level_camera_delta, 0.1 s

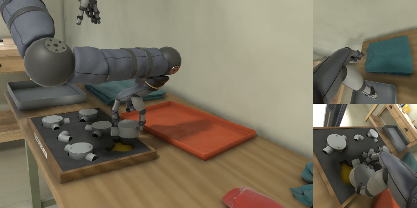R -65 346 842, 0 100 0, -89 0 46, 57, tips 16 10 124, 24 83 125, 6 82 125, -10 43 56, -22 42 51. L -267 97 1303, 0 100 0, -45 0 -89, 96, tips 15 12 123, 21 -106 124, 4 -106 125, -13 -107 122, -28 -104 102. Base. Camera 433, 1 32 95, 100 -4 0

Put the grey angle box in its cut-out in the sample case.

R488506487500478500485t501521498i499488499m500490498r500499500l501499501 L500500500 B500500500
